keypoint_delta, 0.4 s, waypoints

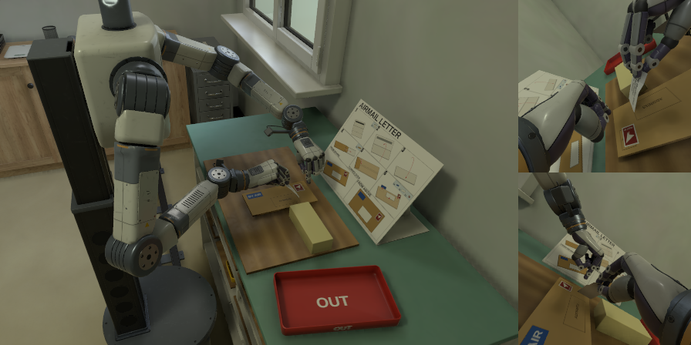R 90 740 955, 69 68 24, 64 -73 23, 0, tips 15 40 124, 24 51 125, 7 51 125, -10 43 56, -22 42 51. L 179 774 1008, 15 93 -34, -38 37 85, 0, tips 21 -44 80, 18 -48 125, 7 -44 74, -10 -40 66, -23 -38 59. Base. Camera 854, 1 60 80, 100 -2 0

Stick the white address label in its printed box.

R499514508499500500499500500t502509497i498496498m499496498r500499500l500500500 L500500500t500500500i500500500m500500500r500500500l500500500 B500500500
